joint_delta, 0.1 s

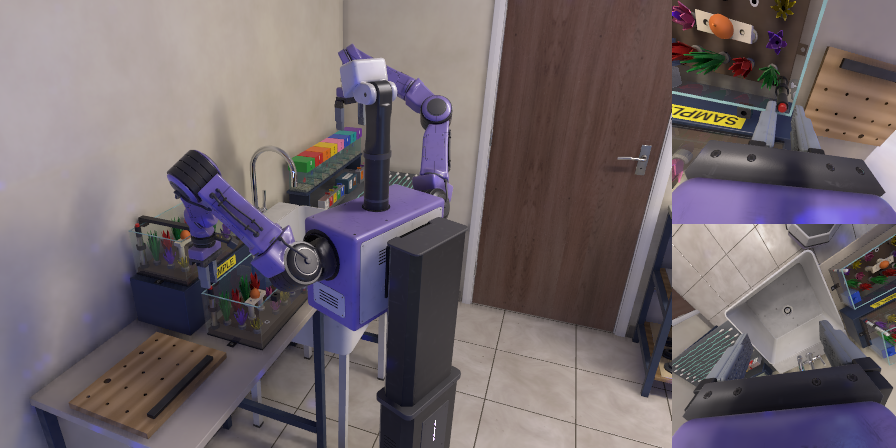R joints 160 37 39 68 77 145 137, 474 -347 537, 0 0 -100, 0 100 0, 94. L joints 144 26 18 109 -29 -58 73, 485 240 169, 0 1 -100, -42 91 1, 24. Torso joints 786. Base. Camera -699 858 929, 66 -63 -41, -70 -72 -1

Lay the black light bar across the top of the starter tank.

R499500501501500499502500 L571512460533535479573500 B500500500
